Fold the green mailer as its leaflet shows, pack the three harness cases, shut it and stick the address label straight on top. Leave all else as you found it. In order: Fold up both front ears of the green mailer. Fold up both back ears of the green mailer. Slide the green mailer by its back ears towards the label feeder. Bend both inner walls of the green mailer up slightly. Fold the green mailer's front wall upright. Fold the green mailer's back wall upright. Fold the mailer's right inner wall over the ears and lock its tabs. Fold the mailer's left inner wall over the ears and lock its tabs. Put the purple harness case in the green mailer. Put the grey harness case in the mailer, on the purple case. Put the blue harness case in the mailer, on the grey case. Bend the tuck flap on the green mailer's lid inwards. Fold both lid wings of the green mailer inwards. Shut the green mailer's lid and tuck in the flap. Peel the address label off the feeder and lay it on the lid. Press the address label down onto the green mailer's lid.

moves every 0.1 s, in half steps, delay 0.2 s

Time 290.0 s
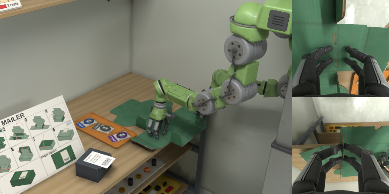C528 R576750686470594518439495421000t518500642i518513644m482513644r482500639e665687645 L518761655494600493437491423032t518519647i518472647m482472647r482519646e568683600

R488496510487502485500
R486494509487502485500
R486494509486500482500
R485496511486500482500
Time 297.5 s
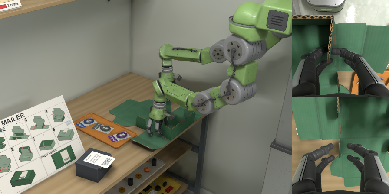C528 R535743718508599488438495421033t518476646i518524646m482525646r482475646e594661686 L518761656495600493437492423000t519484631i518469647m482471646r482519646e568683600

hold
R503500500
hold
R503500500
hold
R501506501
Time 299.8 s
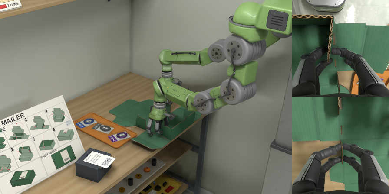C528 R535750718508599488439495421000t518499642i518511643m482511643r482498639e592661688 L518761656495600493437492423000t519485631i518469647m482471646r482519646e568683600

Rm500480490r500515489
hold
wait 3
R499496501
hold
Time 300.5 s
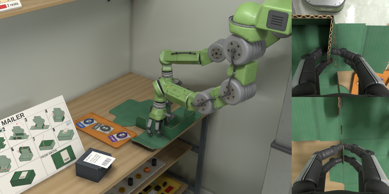C528 R535750718508599488439495421000t519501642i518513643m482513643r482500638e592661688 L518761656495600493437492423000t519484631i518469647m482471646r482519646e568683600

hold
hold
R504496498505502507500
R508494494511502515500
R514494491512500516500
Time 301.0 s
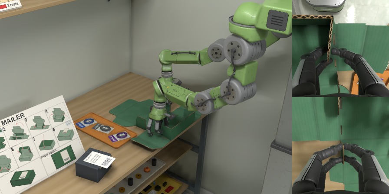C528 R535750718508599488439495421000t519501642i518513643m482513643r482500638e592661688 L518761656495600493437492423000t519484631i518469647m482471646r482519646e568683600

R512494490512500516500
R511498491512502516500e551548465
R511498491512502516500e551544465
R511494491512502516500e549538467
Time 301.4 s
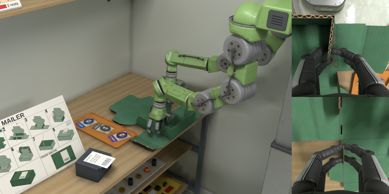C528 R537749717496600496440495420000t519501642i518514643m482513643r482500638e604673680 L518761656495600493437492423000t519484631i518469647m482471646r482519646e568683600

R511494491515502519500
R516500488519500523500
R520502483524500530500
R523502483526502534500
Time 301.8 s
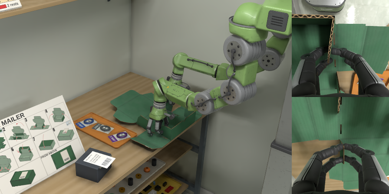C528 R539748716484599506440495420000t519501642i518514643m482513644r482500638e615682672 L518761656495600493437492423000t519484631i518469647m482471646r482519646e568684600

R523504483526502534500
R520506483526500534500
R520508483527500536500
R520512483527500536500
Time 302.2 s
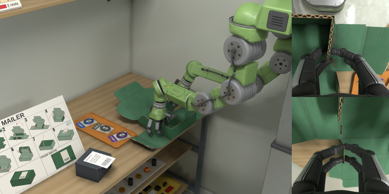C528 R543749713463590523441495420000t519502642i518515643m482514644r482501638e634690661 L518761656495600493437492423000t519483631i518468647m482471646r482519646e568684600

R519514485524500533500
R512510490515500522500
hold
hold
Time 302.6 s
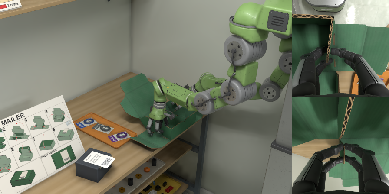C528 R547750710443573537442496419000t519502641i518515643m482514644r482501637e650694651 L518761656495600494437492423000t519483631i518468647m482471646r482519646e568683600

hold
Rt500481505i500510499
Rt500478505i500508498
Rt500478504i500508497
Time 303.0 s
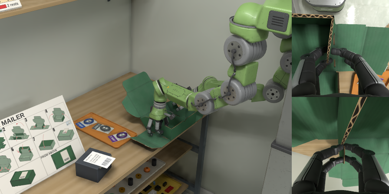C528 R547750709440570539442496418000t519502641i518515643m482514644r482501637e652694650 L518761656495600494437492423000t519484631i518468647m482471646r482519646e568684600

R501502499501500501500t500478502i500511499
Rt500489500i500506501
Rt500496500i500503502
Rt500503500i500499502
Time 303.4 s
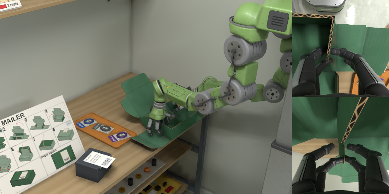C528 R547750710439569539442496419035t519474646i518526641m482514644r482501637e652694650 L518761656495600493437492423000t519483631i518468647m482471646r482519646e568684600

hold
hold
hold
R518504492492504490500
R531504487486510482500
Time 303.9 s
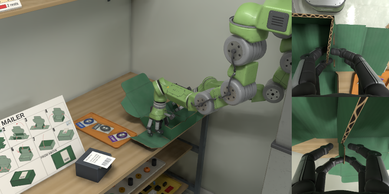C528 R547750710439569540442496419035t519475646i518526643m482514644r482501637e652695650 L518761656495600493437492423000t519483631i518468647m482471646r482519646e568684600

R529506483483506480500
R519508485483502480500
R516510488485500478500
R516510488483500477500
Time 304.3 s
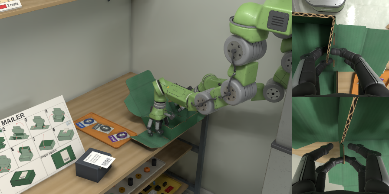C528 R552751707448578536438495422035t519475646i518526643m482514644r482501637e652694650 L518761656495600494437492423000t519483631i518468647m482471646r482519646e568683600

R514512488482500478500
R512514490482498478500
R512516490483498477500
R511516491483500477500
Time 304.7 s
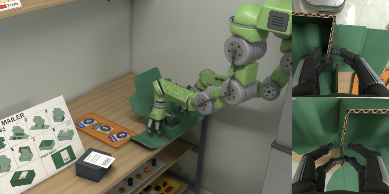C528 R555752705460588526437495423035t519475646i518526643m482514644r482501636e647692653 L518761656495600494437492423000t519483631i518467647m482471646r482519646e568684600

R510518492481500477500
R507516495482500478500
R503512497489500485500
hold
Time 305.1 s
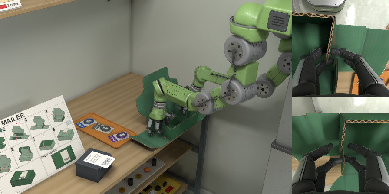C528 R558754702474596514436495423035t519475646i518526643m482514644r482501636e641691656 L518761656495600494437492423000t519483631i518467647m482471646r482519646e568684600

hold
Lm500509500r500491500
Lm500511500r500482492
Lr500482492
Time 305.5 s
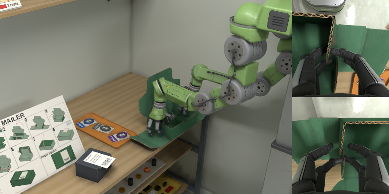C528 R558755702480597510436495423035t519475646i518526643m482514644r482501636e638690658 L518761656495600494437492423000t519482630i518467647m482471646r482519646e568684600

Lr500482491
Lr500484490
Lr500485489
Lm500502501r500485489
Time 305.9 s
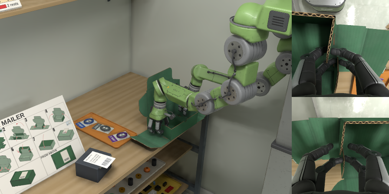C528 R558755702480597510436495423035t519475646i518526643m482514644r482501636e638690658 L518761656495600494437492423000t519483631i518467647m482482646r482501639e568684600

Lm500505500r500486488
hold
Lm500506498r500490490
Lm500511497r500489490
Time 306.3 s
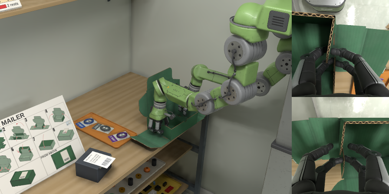C528 R558755702480597510436495423035t519475646i518526643m482514644r482501636e638690658 L518761656495600494437492423000t519483631i518467647m482477648r482493634e568684600

Lm500515496
Lm500517495
R499510501m500484493r500511494 Lm500518494
Rm500494498r500504498 Lm500518494
R499508501t500499500i500501500m500500501r500500501
R499506501t500498500i500502500m500501500r500499500
R500498503499500499500t500497500i500503500m500501500r500498501
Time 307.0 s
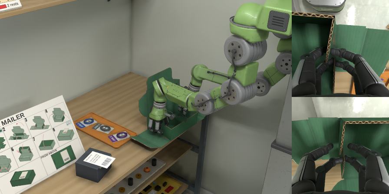C528 R558755702480597510436495423035t519475646i518526643m482514644r482501636e638690658 L518761656495600494437492423000t519482630i518467647m482478647r482493633e568684600

R507466504497502500500t500497500i500503500m500502499r500497500
R515436508494502500500r500497500
R525438520490502499500i500500501m500502500r500498500
R537456536483502498500i500500501m500508501r500488505 L503518494496498504500
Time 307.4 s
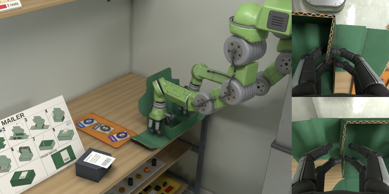C528 R559752702480598509435494424040t519472646i518528643m482516644r482498637e638690658 L518761656495600494437492423000t519483631i518467647m482478647r482493633e568684600

R549476556474500498500i500500502m500509502r500480508
R557494568469498499500i500500502m500509502r500480508
R557512568470498500500i500499502m500506502r500485505
R552526561477498501500r500491502
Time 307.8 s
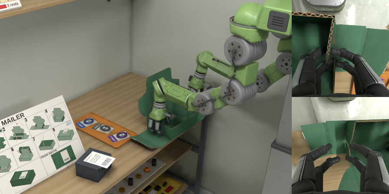C528 R567742709481598497435485426042t519471646i518529644m482523645r482488641e638687662 L518761656495600494437493423000t519483630i518467647m482478647r482493633e568684600

R543542550485498502500r500495501
R533548538490500502500i500500501r500497501
R521536525496500502500
R510518512499500501500
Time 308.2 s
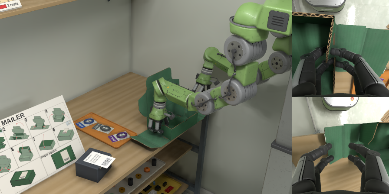C528 R579748722479595478437470429041t519471646i518529646m482528646r482473646e635685672 L518761656495600494436493423000t519483630i518467647m482478647r482493633e568684600

R503508503
hold
R499500499
hold
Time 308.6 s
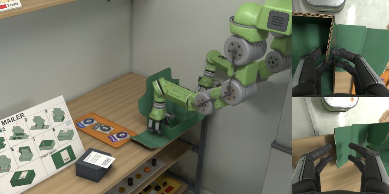C528 R582753725478594475437467430042t519471646i518529647m482528647r482471647e635686675 L518761656495600494436493423000t519483630i518467647m482478647r482493633e568684600

hold
hold
R497502500
hold
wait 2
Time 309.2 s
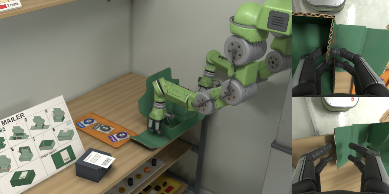C528 R582753725478595476437468430042t519471646i518529647m482528647r482471647e635686675 L518761656495600494437493423000t519483630i518467647m482478647r482493633e568684600

R495522493499500501500
R490538488497500503500
R479528478
R473506473
R479486475
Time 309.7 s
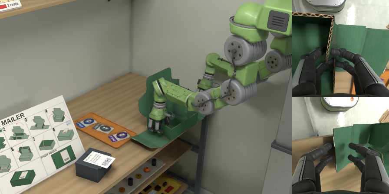C528 R581758724477594475437466430042t519471646i518529647m482528647r482471647e635687675 L518761656495600494436493423000t519483630i518467647m482478647r482493633e568684600

R486468482
R483446480
R475430471e499492486
R464430462e495490487
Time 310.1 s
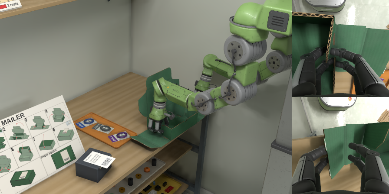C528 R576755719477594475437466430042t519471646i518529647m482528647r482471647e635687673 L518761656495600494436493423000t519482630i518467647m482478647r482493633e568684600

R457436455t499500501e492488488
R452444448e490488488 Le506508500
R449456443
R445470439
